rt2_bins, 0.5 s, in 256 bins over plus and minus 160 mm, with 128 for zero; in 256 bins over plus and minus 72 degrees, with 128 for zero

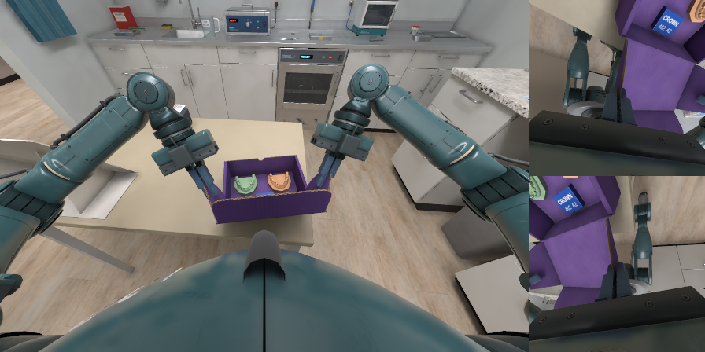R 370 -134 979, -46 30 -83, -13 -95 -27, 3. L 341 117 981, -40 -38 -84, 30 -91 27, 3. Base. Head 0 49. Camera 108 0 1297, 66 0 -75, 0 -100 0

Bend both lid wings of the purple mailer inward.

0 127 148 130 92 129 155 254 130 108 130 162 135 102 255 128 128 128 128 128
